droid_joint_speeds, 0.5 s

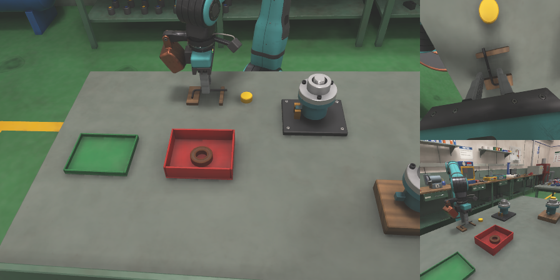R joints 21 -22 126 0 76 64, 400 -131 32, 0 0 -100, 100 7 0, 30. Camera 1178 55 662, -67 -16 -73, -16 98 -7

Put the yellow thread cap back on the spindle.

[-0.52, -0.03, -0.01, -0.01, 0.03, 0.53, 0.59]
